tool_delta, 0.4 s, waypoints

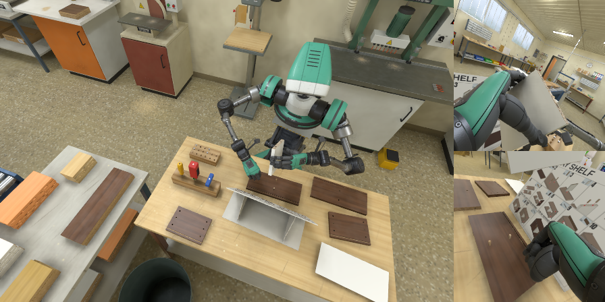R 217 1117 671, 41 91 -2, 34 -17 -92, 0, tips 22 44 80, 18 46 124, 6 43 75, -10 40 66, -22 38 60. L 269 878 655, -84 25 49, 55 37 75, 96, tips 14 23 118, 21 -113 120, 4 -113 122, -12 -112 120, -28 -103 103. Base. Camera 1209, 2 80 60, 100 -3 0

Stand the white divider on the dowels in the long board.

R500500500500500500500t500501501i500501501m500500500r500500500l500500500 L451575487515514473500t498470507i499520506m500508502r500513504l500498500 B500500499
